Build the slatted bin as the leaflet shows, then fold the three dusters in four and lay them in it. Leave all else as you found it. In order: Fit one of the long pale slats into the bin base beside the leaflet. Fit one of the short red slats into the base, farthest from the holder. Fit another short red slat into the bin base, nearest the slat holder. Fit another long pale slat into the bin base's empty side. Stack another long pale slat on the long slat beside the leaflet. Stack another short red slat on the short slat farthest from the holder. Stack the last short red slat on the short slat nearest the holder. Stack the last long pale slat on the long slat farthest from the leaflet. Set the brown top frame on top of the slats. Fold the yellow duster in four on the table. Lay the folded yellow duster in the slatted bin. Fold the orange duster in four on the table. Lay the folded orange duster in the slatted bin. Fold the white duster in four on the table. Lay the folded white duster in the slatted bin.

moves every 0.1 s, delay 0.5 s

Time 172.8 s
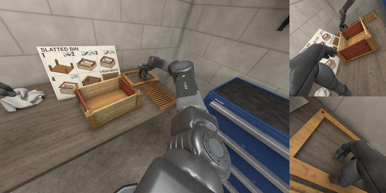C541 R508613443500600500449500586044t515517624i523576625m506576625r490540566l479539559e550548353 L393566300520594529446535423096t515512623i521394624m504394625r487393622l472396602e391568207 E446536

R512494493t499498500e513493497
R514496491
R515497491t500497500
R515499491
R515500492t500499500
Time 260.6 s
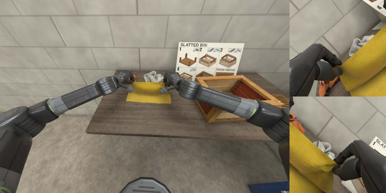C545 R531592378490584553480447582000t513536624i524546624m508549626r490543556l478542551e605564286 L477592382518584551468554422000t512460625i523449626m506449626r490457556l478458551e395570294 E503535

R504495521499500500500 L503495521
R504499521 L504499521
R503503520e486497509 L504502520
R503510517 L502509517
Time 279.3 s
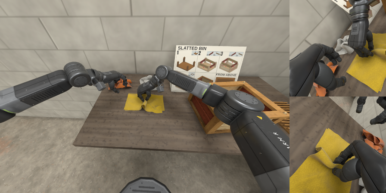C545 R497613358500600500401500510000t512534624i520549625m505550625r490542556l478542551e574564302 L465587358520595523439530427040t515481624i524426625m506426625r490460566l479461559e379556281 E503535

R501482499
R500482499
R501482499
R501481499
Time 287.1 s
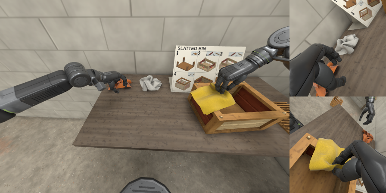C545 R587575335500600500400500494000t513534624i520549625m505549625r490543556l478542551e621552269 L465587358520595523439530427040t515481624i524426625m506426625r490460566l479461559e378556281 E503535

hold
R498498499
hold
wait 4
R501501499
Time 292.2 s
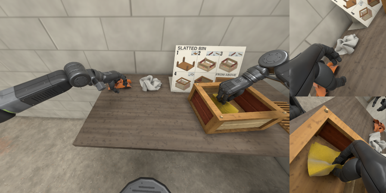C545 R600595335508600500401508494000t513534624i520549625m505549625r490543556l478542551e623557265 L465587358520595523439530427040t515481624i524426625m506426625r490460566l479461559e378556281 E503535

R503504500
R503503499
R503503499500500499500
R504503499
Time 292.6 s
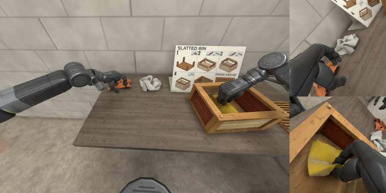C545 R601597335509600501401509494000t513534624i520549625m505549625r490543556l478542551e624558265 L465587358520595523439530427040t515481624i524426625m506426625r490460566l479461559e378556281 E503535

R503504499
R503504499
R504503499
R504503500500500499500
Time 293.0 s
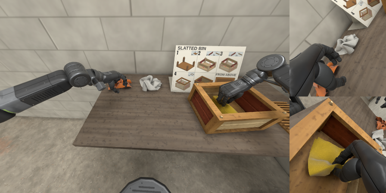C545 R603599336510600501401510494000t513534624i520549625m505549625r490543556l478542551e623558265 L465587358520595523439530427040t515481624i524426625m506426625r490460566l479461559e378556281 E503535

R504503500
R504503500
R504502499
R504502499
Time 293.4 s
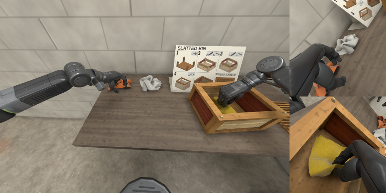C545 R604601336511599501401511494000t513534624i520549625m505549625r490543556l478542551e623559265 L465587358520595523439530427040t515481624i524426625m506426625r490460566l479461559e378556281 E503535

R505502499
R505502499
R505502500
R505502500
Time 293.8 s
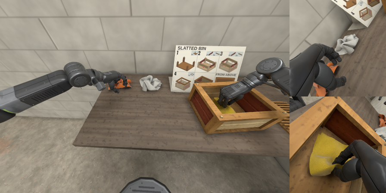C545 R606602336511599501401511494000t513534624i520549625m505549625r490543556l478542551e623559265 L465587358520595523439530427040t515481624i524426625m506426625r490460566l479461559e378556281 E503535

R505502500
R505502499
R504502499
R504501499e500497500
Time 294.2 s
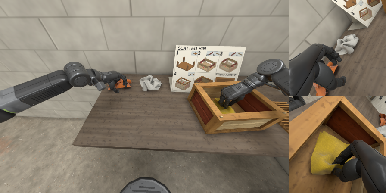C545 R608604336511599501401511494000t513534624i520549625m505549625r490543556l478542551e623560265 L465587358520595523439530427040t515481624i524426625m506426625r490460566l479461559e378556281 E503535

R505501499
R506501500
R505502499
R504502499
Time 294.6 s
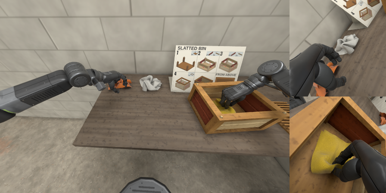C545 R610605336511599501401511494000t513534624i520549625m505549625r490543556l478542551e623560265 L465587358520595523439530427040t515481624i524426625m506426625r490460566l479461559e378556281 E503535

R505502499
R505502500
R504501500
hold
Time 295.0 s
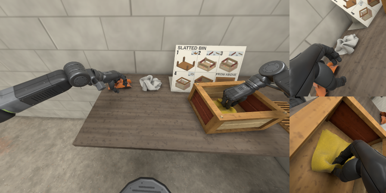C545 R613606336511599501401511494000t513534624i520549625m505549625r490543556l478542551e623559266 L465587358520595523439530427040t515481624i524426625m506426625r490460566l479461559e378556281 E503535

R500499499
hold
hold
R502498500m500489494
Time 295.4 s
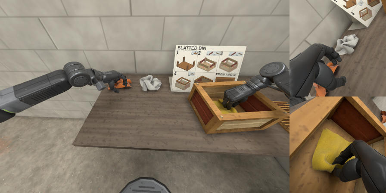C545 R615607336511599501401511494000t513534624i520549625m505549625r490543556l478542551e623559266 L465587358520595523439530427040t515481624i524426625m506426625r490460566l479461559e378556281 E503535

R505497500500500499500t504519493i501492496m500496496r500499502l500499501
R506497500t503504498i504509501m502508499r500499504l501499503
R505497499t503493500i503516500m502516500r500497507l501497506
R503497499t501490501i501516501m501516501r500498508l501498507
Rt500489501i500513499r500499505
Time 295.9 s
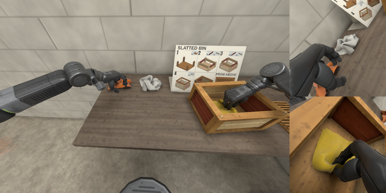C545 R615607336511599501401511494000t513534624i520549625m505549625r490543556l478542551e623560266 L465587358520595523439530427040t515481624i524426625m506426625r490460566l479461559e378556281 E503535

Rt500495501i500505500m500504501r500500502
Rt500499500r500500501l500500501
Rr500500501
hold
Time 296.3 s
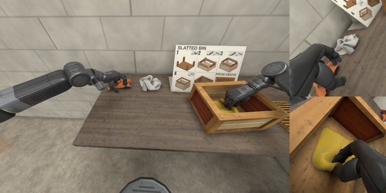C545 R617607336512599501401512494012t515533623i523560625m506561624r490541561l479539555e622559267 L465587358519595523439530427040t515481624i524426625m506426625r490460566l479461559e378556281 E503535

hold
R500496499
R501493499
R502488499501501500500
R502484499t500498500i500502500m500502500
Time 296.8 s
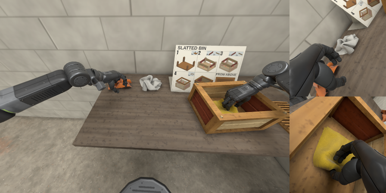C545 R618607336512599501401512494026t515526624i523567625m506568626r490540566l479539559e622559267 L465587358519595523439530427040t515481624i524426625m506426625r490460566l479461559e378556281 E503535

R500480499500500501500
R498477500
R494474500500500503500
R491470500500500504500
R489469500500500504500
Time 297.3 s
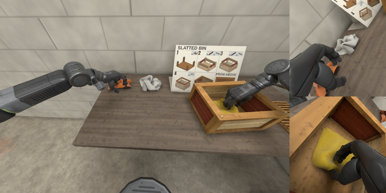C545 R618603336512599501401512495027t515526624i523568625m506568626r490540566l479539559e622558266 L465587357519595523439530427040t515481624i524426625m506426625r490460566l479461559e378556281 E503535

R489469500500500504500
R489469500500500504500e496487506
R489470500500500505500
R491474500
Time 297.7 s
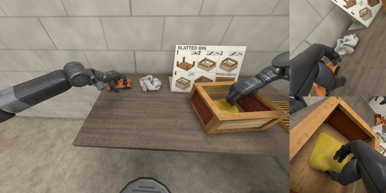C545 R617593337508600501401508494030t515524624i523569625m506570626r490540566l479539559e622555268 L465587358519595523439530427040t515481624i524426625m506426625r490460566l479461559e378556281 E503535

R493482499499500503500
R496489499
hold
hold
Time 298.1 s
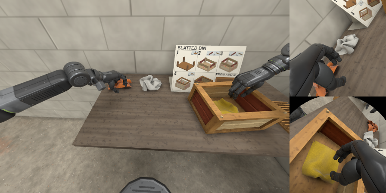C545 R612582337503600501400503494030t515524624i523569625m506570626r490540566l479539559e620550270 L465587358519595523439530427040t515481624i524426625m506426625r490460566l479461559e378556281 E503535

hold
R497496498500504500500
R495493497500508500500
R493489495500513500500
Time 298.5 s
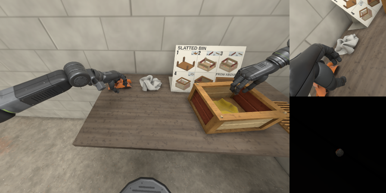C545 R611577337500600500400500494030t515524624i523569625m506570626r490540566l479539559e619549271 L465587358519595523439530427040t515481624i524426625m506426625r490460566l479461559e378556281 E503535

R491486494501517500500
R489484494501520500500
R488484494500520500500
R489484494500520500500
R489485494500519500500t500497500i500503500m500502500
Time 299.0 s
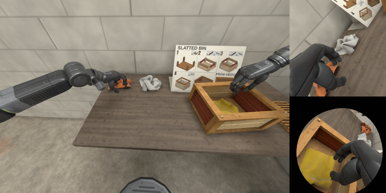C545 R609575336500600500400500504030t515524624i523569625m506570626r490540566l479539559e621549268 L465587357520595523439530427040t515481624i524426625m506426625r490460566l479461559e378556281 E503535

R490487494500519500500t500495500i500505500m500505500e508497481
R491490494500519500500e508495481
R493493493500520500500e508498481
R493497493499520500500e507503482
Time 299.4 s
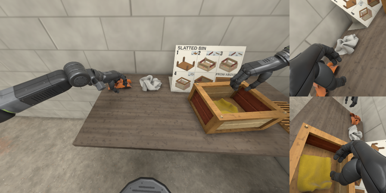C545 R605569335500600500405500530030t515524624i523569625m506570626r490540566l479539559e626549260 L465587358520595523439530427040t515481624i524426625m506426625r490460566l479461559e378556281 E503535

R493497494499519500500e506500484
R493498494499519499500e505500484
R494499493499520499500
R493497493500520499500
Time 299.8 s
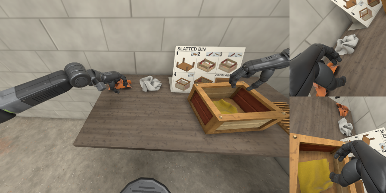C545 R602566333501600500416501554039t515520624i523574625m506574626r490540566l479539559e629548253 L465587358519595523439530427040t515481624i524426625m506426625r490460566l479461559e378556281 E503535

R494498493500520500500
R493498494499519500500
R493498494499519500500
R493498494499519499500
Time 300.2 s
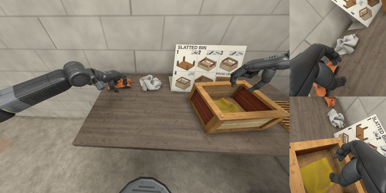C545 R599565330501600498434502575040t515520624i523574625m506575626r490540566l479539559e631548246 L465586358520595523439530427040t515481624i524426625m506426625r490460566l479461559e378556281 E503535

R493497493500520499500
R494497493499519499500
R495498495499516500500
R496498496499512500500
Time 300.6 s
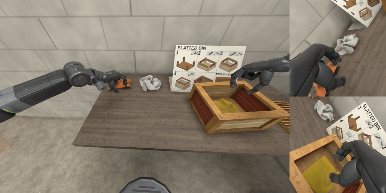C545 R597565328501600497456503590040t515520624i523574625m506575626r490540566l479539559e632548243 L465587358519595523439530427040t515481624i524426625m506426625r490460566l479461559e378556281 E503535

hold
hold
hold
R489499501502500500500t500502500i500498500m500498500 L494497499498500498500t500497500i500503500m500503500
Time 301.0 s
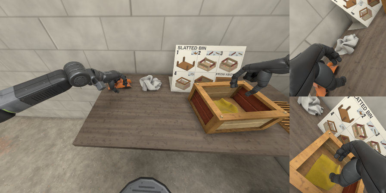C545 R595564326501600496480504598040t515520624i523574625m506575626r490540566l479539559e633548242 L465587358520595523439530427040t515481624i524426625m506426625r490460566l479461559e378556281 E503535

R477499503504499500500t501505500m500497499 L487494500495499496500t500495500i500505500m500505500
R461499506506499501500t500501500m500498500 L478491501492499493500t500495500m500505500
R451499509508498502500e494494518 L474489501490499491500t500496500i500504500m500504500
R445500510509498502500 L470489501489498490500t500496499m500502499
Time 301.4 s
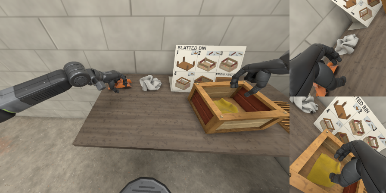C545 R594564326501600495485505599040t515520624i523574625m506575626r490540566l479539559e633548242 L465587358520595523439530427040t515481624i524426625m506426625r490460566l479461559e378556281 E503535

R444499510510498501500 L470488501488498489500t500499500i500501500m500501500
R446501510509498501500 L471488501488498489500t500497500i500502500m500502500
R446502511509498502500 L471488502488499490500t501491498i499505499m500505499r500500498l500500498
R447505514509499502500 L471489501489499490500t500499500i500501500m500501500r500499500l500501500
